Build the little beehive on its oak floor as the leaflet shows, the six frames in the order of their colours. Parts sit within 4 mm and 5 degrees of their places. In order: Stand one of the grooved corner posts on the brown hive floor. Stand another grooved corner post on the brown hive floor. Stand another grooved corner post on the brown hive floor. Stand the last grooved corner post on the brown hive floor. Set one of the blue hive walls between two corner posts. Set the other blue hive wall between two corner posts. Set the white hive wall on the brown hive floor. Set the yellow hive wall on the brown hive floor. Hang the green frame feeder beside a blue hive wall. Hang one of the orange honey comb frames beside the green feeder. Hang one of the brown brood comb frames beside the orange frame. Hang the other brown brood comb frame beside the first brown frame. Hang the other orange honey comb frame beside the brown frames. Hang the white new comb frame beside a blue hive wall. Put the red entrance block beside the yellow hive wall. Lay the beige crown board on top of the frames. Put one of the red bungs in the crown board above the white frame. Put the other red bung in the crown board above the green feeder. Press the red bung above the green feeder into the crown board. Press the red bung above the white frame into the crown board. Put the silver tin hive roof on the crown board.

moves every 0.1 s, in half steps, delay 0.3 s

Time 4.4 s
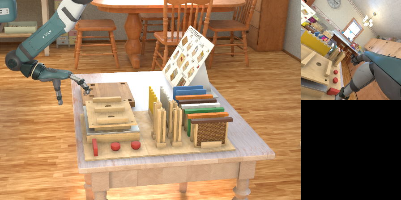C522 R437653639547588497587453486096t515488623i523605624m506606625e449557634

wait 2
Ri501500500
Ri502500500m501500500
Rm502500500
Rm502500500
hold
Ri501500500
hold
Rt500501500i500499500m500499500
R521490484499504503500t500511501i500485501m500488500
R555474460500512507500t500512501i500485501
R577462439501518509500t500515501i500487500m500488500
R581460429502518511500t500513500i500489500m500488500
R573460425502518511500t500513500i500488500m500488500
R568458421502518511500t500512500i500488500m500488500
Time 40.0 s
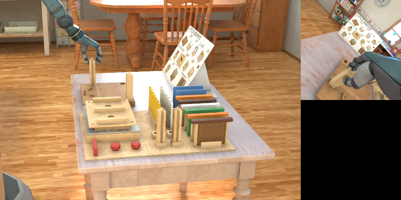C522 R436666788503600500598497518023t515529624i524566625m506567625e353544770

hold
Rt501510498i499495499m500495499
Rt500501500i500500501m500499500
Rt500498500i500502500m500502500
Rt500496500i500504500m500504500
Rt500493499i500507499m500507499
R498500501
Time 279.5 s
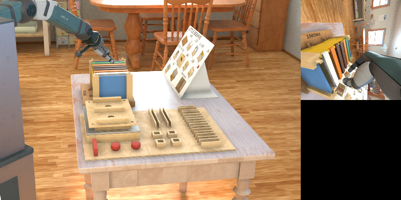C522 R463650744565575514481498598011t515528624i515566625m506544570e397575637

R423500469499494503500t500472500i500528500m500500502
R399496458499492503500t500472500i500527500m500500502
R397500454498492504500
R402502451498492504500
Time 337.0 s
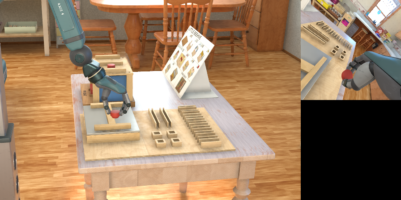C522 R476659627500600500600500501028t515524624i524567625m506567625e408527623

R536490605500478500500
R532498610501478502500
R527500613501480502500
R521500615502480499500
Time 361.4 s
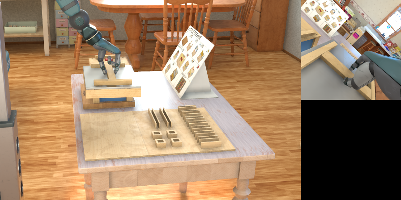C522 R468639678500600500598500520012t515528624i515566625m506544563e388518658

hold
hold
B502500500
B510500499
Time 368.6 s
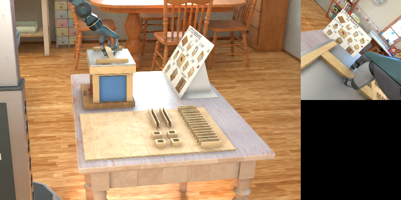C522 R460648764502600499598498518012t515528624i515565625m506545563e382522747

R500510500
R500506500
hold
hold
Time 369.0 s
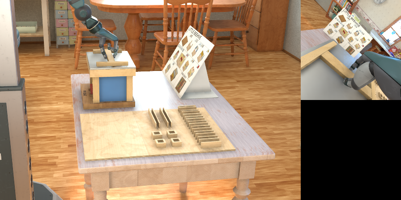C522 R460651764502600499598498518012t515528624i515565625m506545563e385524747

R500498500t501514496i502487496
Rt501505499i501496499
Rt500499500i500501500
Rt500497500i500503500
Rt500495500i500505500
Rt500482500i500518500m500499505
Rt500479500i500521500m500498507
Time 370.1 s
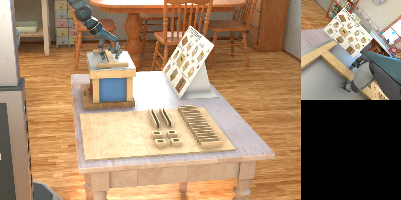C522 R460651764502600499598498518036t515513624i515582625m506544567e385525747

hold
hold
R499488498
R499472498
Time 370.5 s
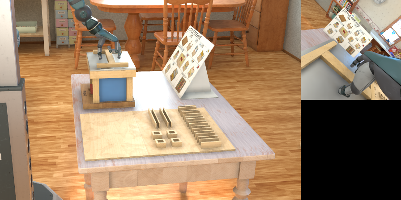C522 R460651764502600499598498518047t515504624i515589625m506543574e385525747

R492458498
R482452497
R465448494
R450446492
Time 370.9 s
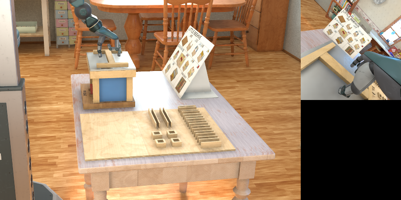C522 R460648764502600499598498518047t515504624i515589625m506543574e383523747

R436444489
R431440489
R431440489
R436444489
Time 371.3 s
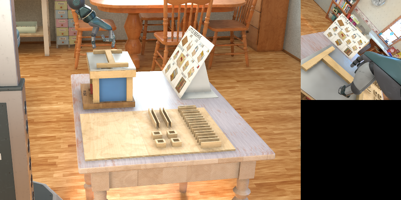C522 R451637762502600499598498518047t515504624i515589625m506543574e371516745

R460464493
hold
hold
hold
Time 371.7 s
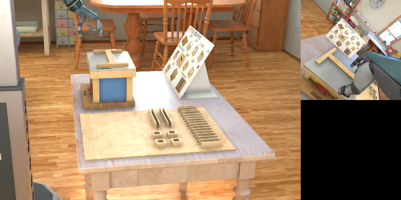C522 R438624760503600499598498518047t515504624i515589625m506543574e351509741

hold
hold
hold
hold
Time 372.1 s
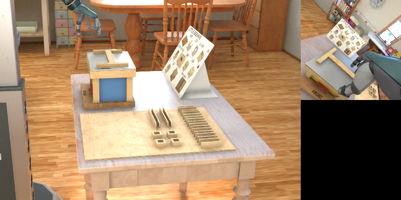C522 R437624760502600499598498518047t515504624i515589625m506543574e348509741

hold
hold
hold
hold
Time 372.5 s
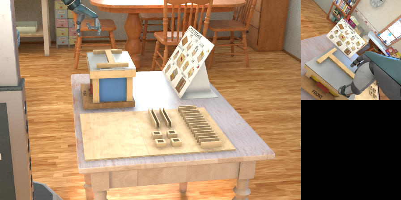C522 R437624760502600499598498518047t515504624i515589625m506543574e348509741

hold
hold
hold
hold
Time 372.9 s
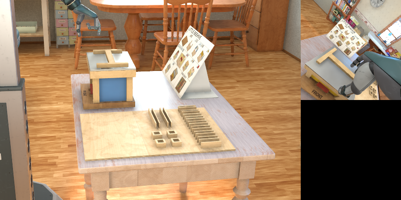C522 R437624760502600499598498518047t515504624i515589625m506543574e348509741

hold
hold
hold
hold
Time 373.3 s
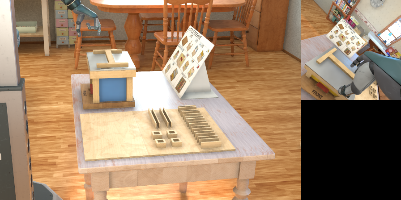C522 R437624760502600499598498518047t515504624i515589625m506543574e348509741

done
